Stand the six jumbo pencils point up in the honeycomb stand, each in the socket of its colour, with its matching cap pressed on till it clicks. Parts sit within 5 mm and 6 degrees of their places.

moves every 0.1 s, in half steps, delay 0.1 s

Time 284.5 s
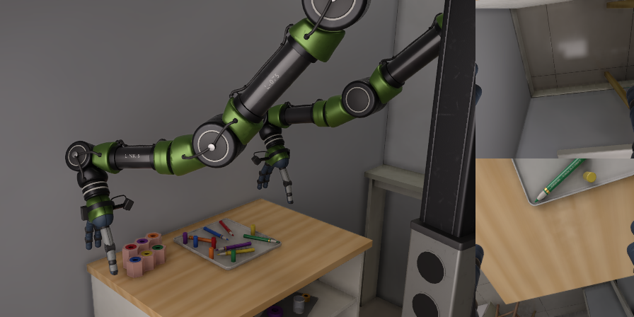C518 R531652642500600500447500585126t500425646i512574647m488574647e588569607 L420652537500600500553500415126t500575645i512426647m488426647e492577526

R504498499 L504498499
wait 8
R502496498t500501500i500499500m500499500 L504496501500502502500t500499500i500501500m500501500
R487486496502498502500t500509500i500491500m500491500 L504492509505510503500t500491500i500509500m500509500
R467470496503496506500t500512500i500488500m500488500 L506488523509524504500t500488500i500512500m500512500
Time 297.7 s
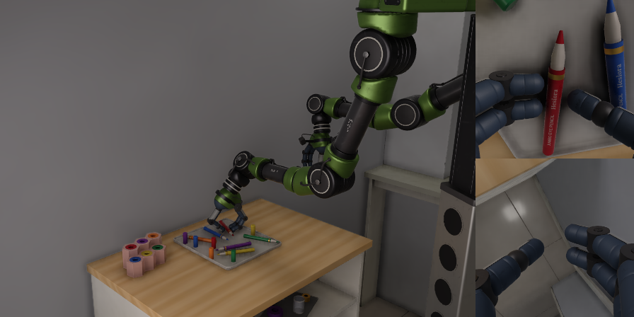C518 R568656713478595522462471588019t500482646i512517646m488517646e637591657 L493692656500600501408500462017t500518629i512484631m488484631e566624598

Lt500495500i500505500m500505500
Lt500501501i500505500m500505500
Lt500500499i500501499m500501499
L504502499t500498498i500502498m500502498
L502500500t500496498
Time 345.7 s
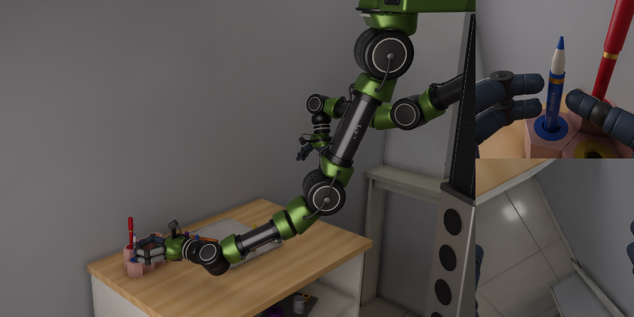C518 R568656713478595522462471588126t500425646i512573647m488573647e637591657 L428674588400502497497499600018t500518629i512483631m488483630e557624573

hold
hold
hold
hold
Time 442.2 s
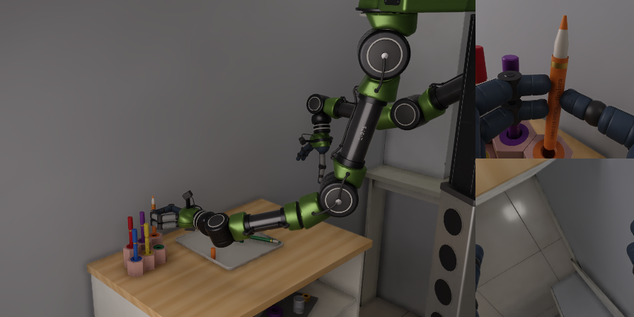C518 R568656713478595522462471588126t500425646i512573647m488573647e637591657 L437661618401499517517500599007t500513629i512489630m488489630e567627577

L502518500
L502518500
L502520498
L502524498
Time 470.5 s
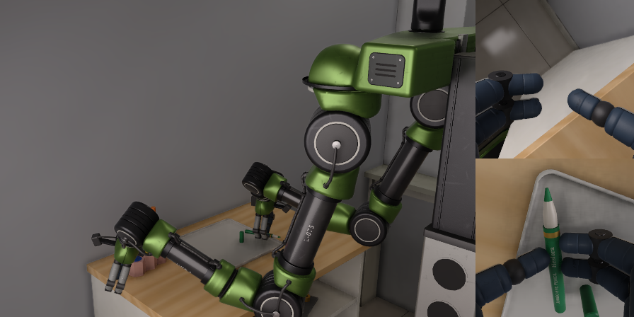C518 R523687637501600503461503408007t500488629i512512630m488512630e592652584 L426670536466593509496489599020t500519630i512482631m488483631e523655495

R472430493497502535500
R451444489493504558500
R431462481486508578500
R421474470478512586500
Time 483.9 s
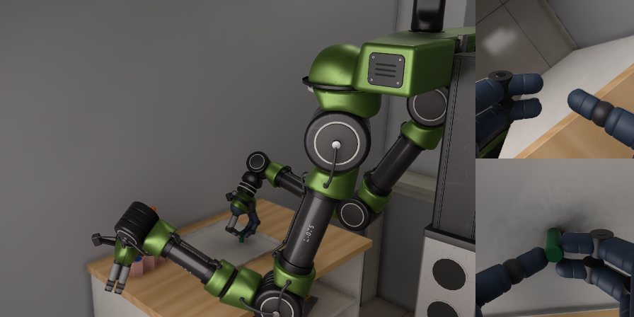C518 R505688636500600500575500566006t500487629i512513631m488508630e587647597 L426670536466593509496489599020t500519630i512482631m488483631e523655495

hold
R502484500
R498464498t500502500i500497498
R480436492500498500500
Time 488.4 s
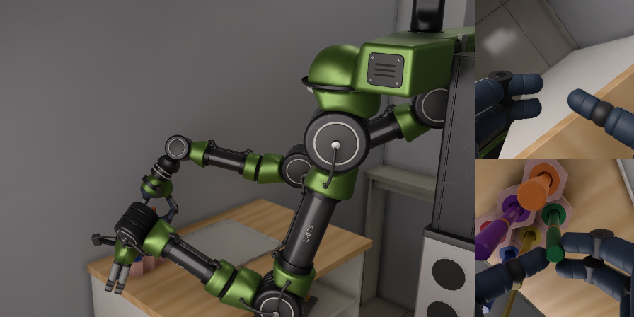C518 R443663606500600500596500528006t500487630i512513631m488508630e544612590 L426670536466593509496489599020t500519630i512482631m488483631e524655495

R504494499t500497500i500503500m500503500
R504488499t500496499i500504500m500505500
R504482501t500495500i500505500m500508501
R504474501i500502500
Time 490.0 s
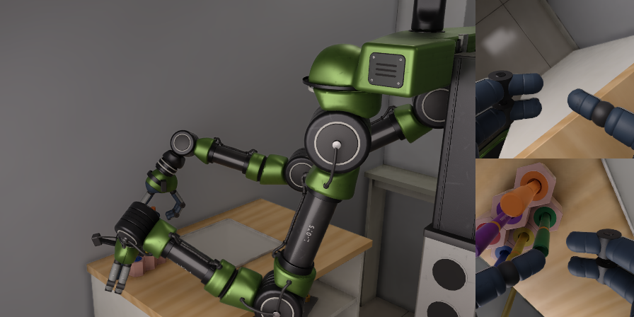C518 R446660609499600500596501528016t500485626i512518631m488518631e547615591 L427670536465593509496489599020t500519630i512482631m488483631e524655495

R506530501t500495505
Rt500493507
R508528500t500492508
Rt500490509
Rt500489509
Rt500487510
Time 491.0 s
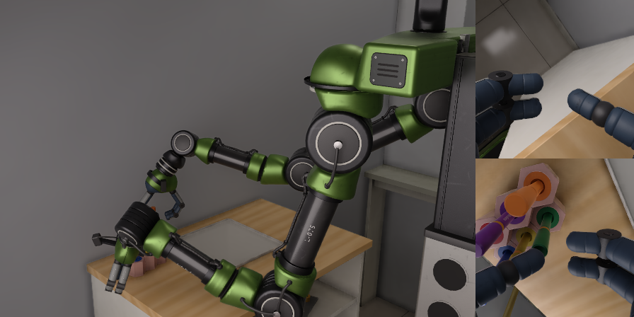C518 R445660609497600500596503528019t500482629i512518631m488518631e547615591 L427670536465593509496489599020t500519630i512482631m488483631e523655495

R508488499499500496500
R521474494499498492500t500493504
R541458488495498487500t500496502
R576446480492498481500t500504497
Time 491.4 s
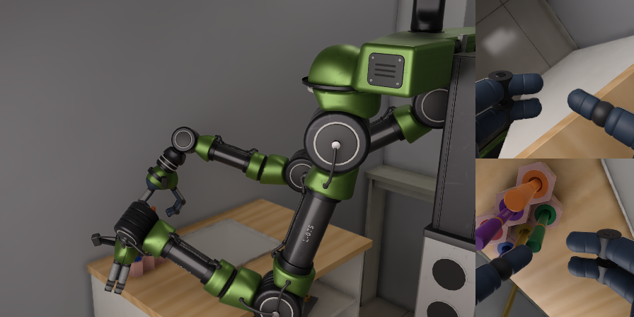C518 R447657608499600499596501529029t500472636i512518631m488518631e547616591 L426671536466593509496489599020t500519630i512482631m488483631e523655495

R607442474492500477500t500509494
R627440472495500483500t500509494
R625442474
R590458483
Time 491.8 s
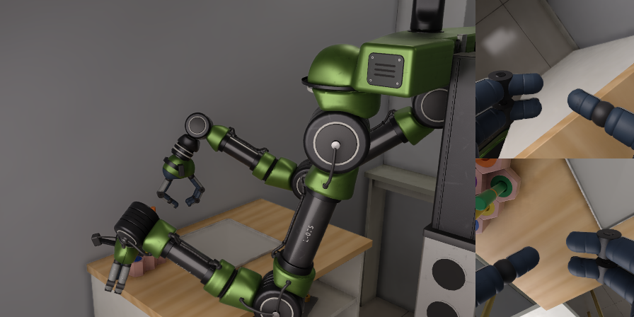C518 R465647604509599496595493529021t500480631i512518631m488518631e552623590 L426670536466593509496489599020t500519630i512482631m488483631e524655495

R549478491
hold
hold
hold
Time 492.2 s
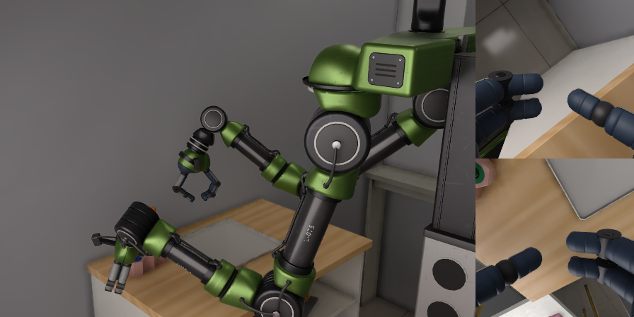C518 R473643602510599496595492529020t500481630i512518631m488518631e557629589 L426670536466593509496489599020t500519630i512482631m488483631e523655495

R537478493506500509500t500496500i500504500m500504500
R569458487510500519500t500488500i500512500m500512500
R577454485508500523500t500480508i500520508m500519508
R561464488505502517500i500517507m500516507
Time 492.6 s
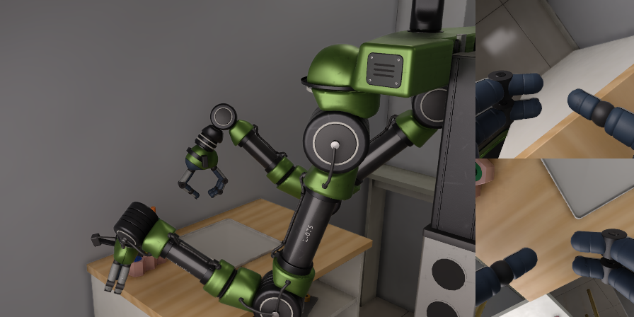C518 R479639601504600499596497529033t500474630i512524632m488524631e560632588 L426671536466593509496489599020t500519630i512482631m488483631e523655495

R533480494504502509500t500490506m500511506
hold
hold
hold
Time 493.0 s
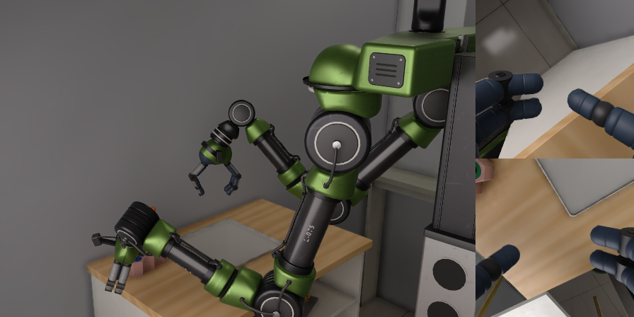C518 R485636600498600501596502528059t500461638i512538638m488538638e566637586 L426670536466593509496489599020t500519630i512482631m488483631e523655495

hold
hold
hold
hold
hold
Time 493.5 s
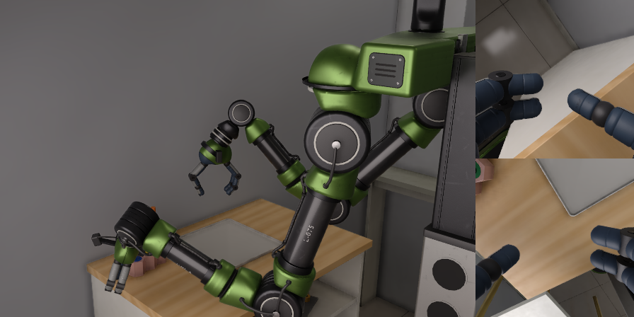C518 R485636600498600501596502528060t500461638i512538638m488538638e565637586 L426670536466593509496489599020t500519630i512482631m488483631e523655495

hold
hold
hold
hold
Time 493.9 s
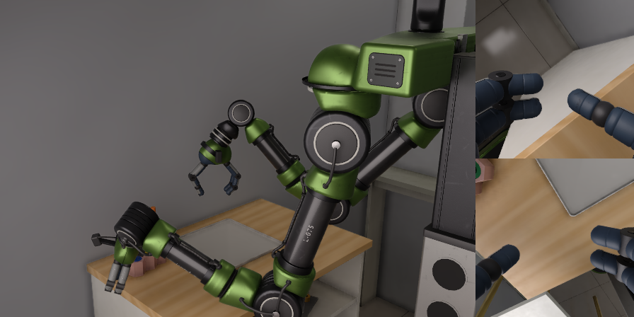C518 R485636600498600501596502528060t500461638i512538638m488538638e565637586 L426671536466593509496489599020t500519630i512482631m488483631e523655495

hold
hold
hold
hold
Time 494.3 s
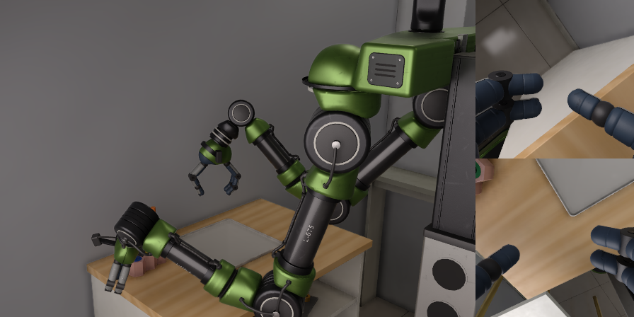C518 R485636600498600501596502528060t500461638i512538638m488538638e565637586 L426670536466593509496489599020t500519630i512482631m488483631e523655495

done
